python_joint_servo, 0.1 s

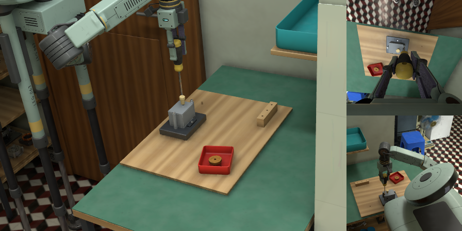R joints 56 112 -61 109 -58 107 -123, 608 39 260, 0 0 -100, -13 99 0, 31. Torso joints 611. Base. Camera 1503 -1283 1008, -49 70 -52, 85 52 -11
arm.servo_j([0.976, 1.961, -1.068, 1.911, -1.011, 1.871, -2.148])
arm.gripper.move(0.031)
torso.move(0.611)
base.move(0.000, 0.000, 0.000)

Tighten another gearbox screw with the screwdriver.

arm.servo_j([1.027, 2.046, -1.125, 1.916, -0.960, 1.780, -1.710])
arm.gripper.move(0.000)
